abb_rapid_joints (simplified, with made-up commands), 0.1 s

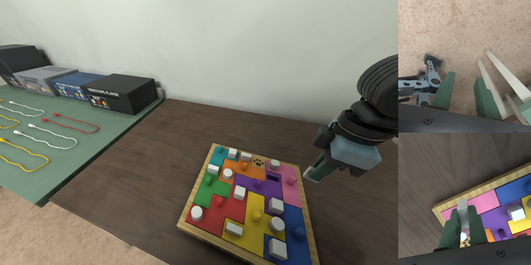R joints 122 64 -65 128 103 -109 12, 405 -292 101, 0 -1 -100, -80 60 -1, 13. L joints 121 135 -62 137 111 -104 -69, 171 503 113, 0 -1 -100, 96 26 0, 31. Torso joints 268. Base. Head -3 40. Camera 240 -4 377, 76 -4 -65, -5 -100 0
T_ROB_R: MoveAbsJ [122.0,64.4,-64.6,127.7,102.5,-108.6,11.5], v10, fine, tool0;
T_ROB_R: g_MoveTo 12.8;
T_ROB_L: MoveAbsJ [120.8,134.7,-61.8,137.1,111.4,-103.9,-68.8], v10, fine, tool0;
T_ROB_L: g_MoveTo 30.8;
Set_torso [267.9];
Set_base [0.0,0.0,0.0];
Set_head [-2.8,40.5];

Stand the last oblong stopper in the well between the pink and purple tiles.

T_ROB_R: MoveAbsJ [126.3,57.0,-71.7,124.7,101.3,-105.0,7.8], v300, fine, tool0;
T_ROB_R: g_MoveTo 0.0;
T_ROB_L: MoveAbsJ [120.9,134.7,-61.9,137.1,111.4,-103.8,-68.8], v10, fine, tool0;
Set_torso [268.8];
Set_base [0.0,0.1,0.0];
Set_head [-2.7,40.5];
